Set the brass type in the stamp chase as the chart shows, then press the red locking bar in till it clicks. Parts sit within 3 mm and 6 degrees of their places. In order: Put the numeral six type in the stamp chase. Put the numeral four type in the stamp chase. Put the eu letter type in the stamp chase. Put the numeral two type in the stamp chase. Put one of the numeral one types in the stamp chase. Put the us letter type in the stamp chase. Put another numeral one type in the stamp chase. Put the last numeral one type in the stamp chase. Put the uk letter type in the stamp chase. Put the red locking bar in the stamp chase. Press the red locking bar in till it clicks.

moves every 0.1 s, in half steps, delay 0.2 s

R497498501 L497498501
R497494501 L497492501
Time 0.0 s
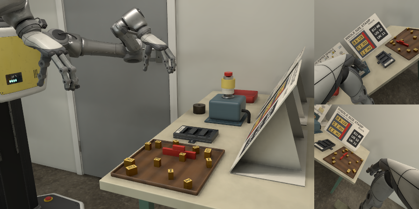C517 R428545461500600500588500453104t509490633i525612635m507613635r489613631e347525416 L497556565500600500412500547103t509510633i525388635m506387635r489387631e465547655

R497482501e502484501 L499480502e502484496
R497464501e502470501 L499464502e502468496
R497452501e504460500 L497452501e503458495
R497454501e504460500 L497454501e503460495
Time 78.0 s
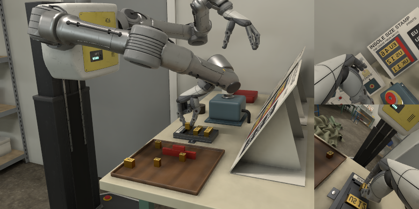C517 R524599520500600500412500547005t516536634i517565635m507549567r489546560e490522458 L580535562500600500412500547103t509510633i525388635m506387635r489387631e548527653

R497498501499502497500t501513496
R495500502496502491500t501513496
R494502503494502485500t501513496
R495504502495502488500t501513496
R496504500t501513496
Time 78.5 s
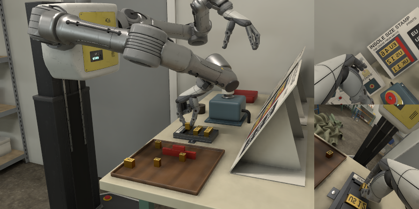C517 R524599521504600498412505548005t516536634i517565635m507549567r489546560e490521458 L580535562500600500412500547103t509510633i525388635m506387635r489387631e548527653

R496502500502500501500t501513496
R495502502503500504500t501513496
R499502502503500506500t501513496
R502504501504500509500t501513496
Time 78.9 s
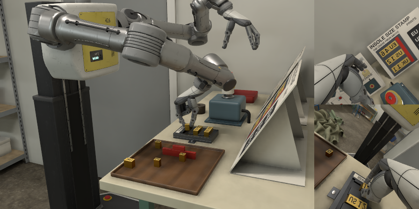C517 R524600521507600497413508549005t516536634i517565635m507549567r489546560e489521457 L580535563500600500412500547103t509510633i525388635m506387635r489387631e548527653

R503506504504500509500t501513496
R504506505503500506500t501513496
R503504504t501513496
R499500502t501513496
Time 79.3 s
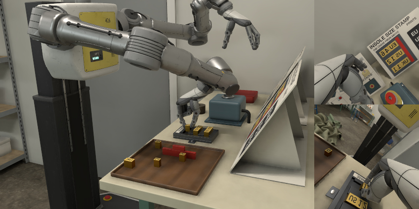C517 R525601522501600500413501549005t516536634i517565635m507549567r489546560e490523459 L580535562500600500412500547103t509510633i525388635m506387635r489387631e548527653

Rt501513496
Rt501513496
Rt501510497i502490497
R497500501t500503499i500497499
Rt500499500i499500500
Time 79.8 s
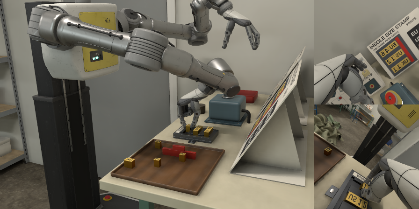C517 R525602522500600500413500549005t516536634i517565635m507549567r489546560e490524460 L580535562500600500412500547103t509510633i525388635m506387635r489387631e548527653

Ri500501500
R498498499i500501500
R498490499t500499500i500501500
R496480498t500497500i500502500
R496472498500498500500
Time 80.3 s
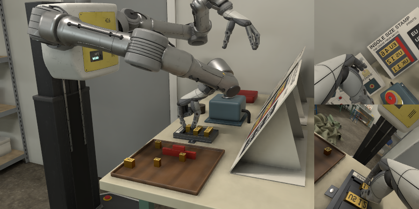C517 R525602522500600500413500549008t516534634i517567636m507549567r489546560e490525460 L580535563500600500412500547103t509510633i525388635m506387635r489387631e548527653

R496468495500496500500t500499500m500500502r500499504
R485466485500490500500t499498500i499504500m500498508r500497507
R472470469500478500500m500499505r500497507
R454480443500462500500m500499508r500499506
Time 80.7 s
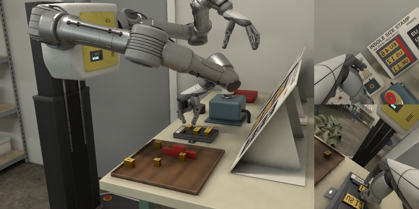C517 R525596521500600500412500547011t515531634i517569636m507549569r489545563e490520458 L580535563500600500412500547103t509510633i525388635m506387635r489387631e548527653

R436490424499448502500t500499500r500500504
R425496411499438502500m499500506
R422498405499432502500m499500502
R421498402499432502500m500500502r500500501
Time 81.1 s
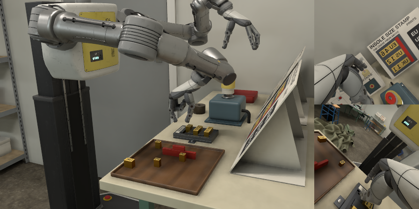C517 R516592511501600500403501522014t515530634i516572636m507547577r489543570e486515452 L580535562500600500412500547103t509510633i525388635m506387635r489387631e548527653

R420498404496432503500
R418498403496432503500
R418500403499432502500e445458450
R420502404499432502500
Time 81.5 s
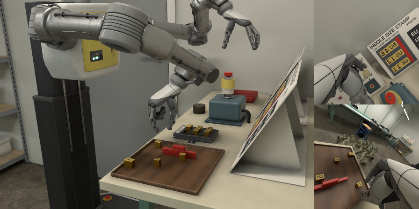C517 R499592490501600501404501472014t515530634i516572636m507547580r489543571e477508440 L580535562500600500412500547103t509510633i525388635m506387635r489387631e548527653

R424502406496434503500
R433506418496444503500
R444508435497456501500
R463510459497470501500
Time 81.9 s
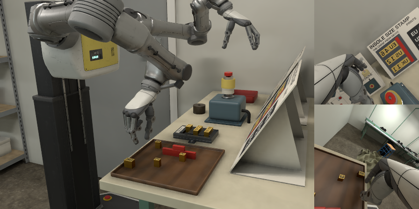C517 R482593469501600501430501428014t515530634i516572636m507547580r489543571e463499428 L580535562499600500412500547103t509510633i525388635m506387635r489387631e548526653

R482510479497484501500
R493508492
R496504498
hold
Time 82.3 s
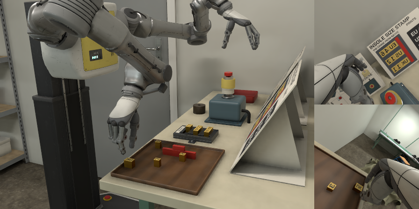C517 R474595459501600500450501414014t515530634i516572636m507547580r489543571e454496423 L580535562500600500412500547103t509510633i525388635m506387635r489387631e548526653

R497500501
hold
hold
R501506498
R503514495
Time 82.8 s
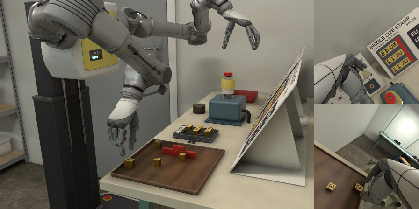C517 R474596459500600500450500414014t515530634i516572636m507547580r489543571e454497423 L580535562500600500412500547103t509510633i525388635m506387635r489387631e548526653

R501522494
R500526496
R501524498
R498518499t500501500i500497499
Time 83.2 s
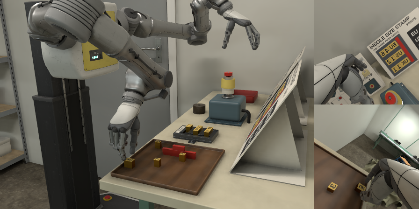C517 R475600458500600500450500414014t515530634i516572636m507547580r489543571e455499423 L580535562500600500412500547103t509510633i525388635m506387635r489387631e548526653

R497510501t501504501i501494500
R497504501t501504500
Rt501505500i501495500
Rt501505500i500494500
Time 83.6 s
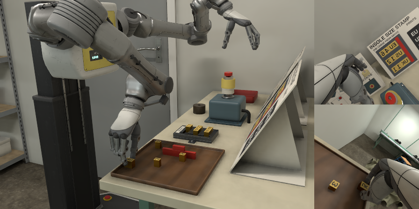C517 R475603458500600500450500414010t515532635i517569636m507547580r489543571e456502424 L580535562500600500412500547103t509510633i525388635m506387635r489387631e548526653

Ri500499500
Rt500502499i500496499
R499490502t500507498i501491497m500500498r500500498
R498478499t501512496i502486495m500500496r500500497
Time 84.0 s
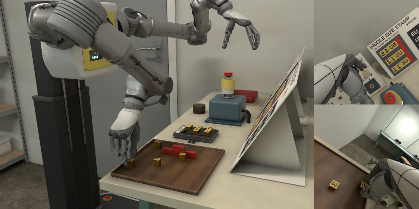C517 R475603458500600500450500414006t516535635i517567636m507547580r489543571e456502424 L580535562500600500412500547103t509510633i525388635m506387635r489387631e548526653

R498464499t501514495i502485495r500500497
R498456504t501516495m500500496r500500497e494466499
R505456512500508500500t501515495i502486495m500500497r500500497e503468504
R517460523500518500500t501515496m500500497r500500497
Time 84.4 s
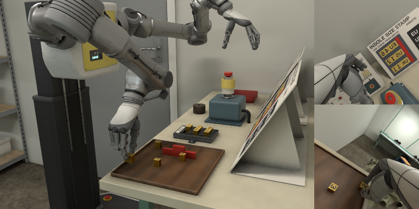C517 R475598458500600500450500414004t516535634i517564635m507547577r489543568e454499423 L580535562500600500412500547103t509510633i525388635m506387635r489387631e548526653

R539474546502534501500t501514496m500500497r500501497
R556488569502552501500t501515495m500500497r500501497
R569496586500566500500t501515495m500500497r500501497
R577500597500574500500t501515495m500500497r500501497
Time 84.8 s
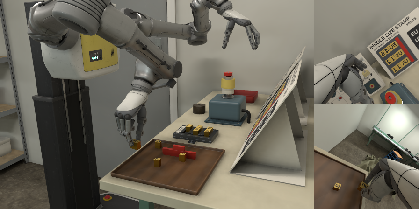C517 R481591465500600500434500425004t516536634i517564635m507547573r489544564e458495426 L580535562500600500412500547103t509510633i525388635m506387635r489387631e548527653

R579500602500576500500t501514496m500500497
R579500602501576498500t501514496m500501498r500501499e559544555
R578500599502576496500t501514495m500501498r500501499e549538552
R578502599502576496500t501515495e543540551
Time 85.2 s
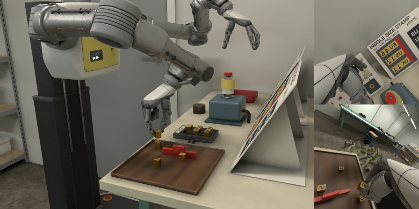C517 R498591486499600499404499471004t516536634i517564635m507547569r489545561e474505437 L580535562500600500412500547103t509510633i525388635m506387635r489387631e548527653

R574504595502574496500t501515495e536540547
R568510585502568496500t501514496e531540544
R551516565502552496500t500514496
R533520543504534497500t500514495
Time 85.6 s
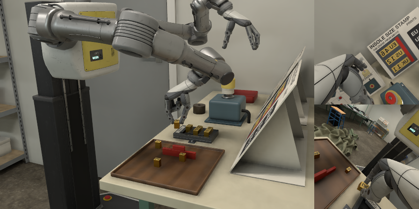C517 R515591508499600499404499527005t516536634i517564635m507548568r489546560e484513449 L580535563500600500412500547103t509510633i525388635m506387635r489387631e548526653

R515522522502518496500t500515495
R502524505t500515495
R498520499t500515496
R498510499t500515496
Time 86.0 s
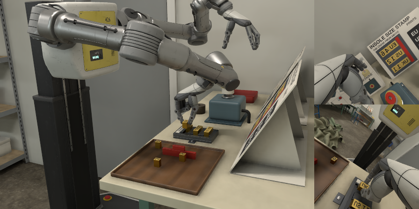C517 R522596516499600499412500548005t516536634i517564635m507548567r489546560e488519454 L580535562500600500412500547103t509510633i525388635m506387635r489387631e548526653

R496504500t500515495
Rt500515495
Rt500515495
R498498499t500514495
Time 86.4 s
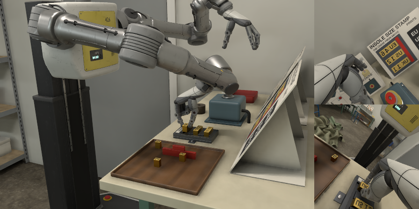C517 R522599516500600499412500548005t516536634i517564635m507548568r489546560e488521455 L580535562500600500412500547103t509510633i525388635m506387635r489387631e548526653

R498498499501500498500t500514495
R496498500496500491500t500515495
R493500501493500485500t500515496
R495502502495500488500t500515496
R497504501t500515495
